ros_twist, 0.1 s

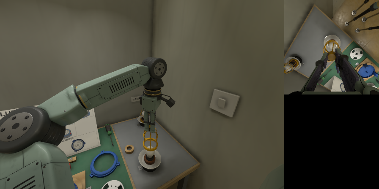R 513 -318 235, 1 0 -100, -47 88 -1, 21. Base. Camera 230 -56 534, 74 -56 -37, -60 -80 0

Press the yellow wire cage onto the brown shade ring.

twist: {linear: {x: -0.002, y: 0.002, z: -0.008}, angular: {x: 0.00, y: 0.00, z: 0.00}}
gripper: {position: 0.012}
cmd_vel: {linear: {x: 0.000, y: 0.000}, angular: {z: 0.00}}
